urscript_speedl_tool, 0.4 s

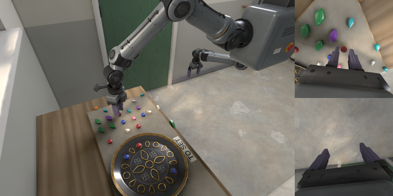R 420 833 1354, 0 100 0, -88 0 -47, 94. L -146 584 612, 0 100 0, 30 0 95, 30. Base. Camera 1410, 0 64 77, 100 1 0

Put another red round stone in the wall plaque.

speedl(in_tool([0.000, 0.000, 0.000, 0.00, 0.00, 0.00]), a=5) # right
rq_move(0) # right
speedl(in_tool([0.001, 0.000, 0.032, 0.00, 0.00, 0.00]), a=5) # left
rq_move(173) # left
set_base([0.000, 0.000, 0.000])
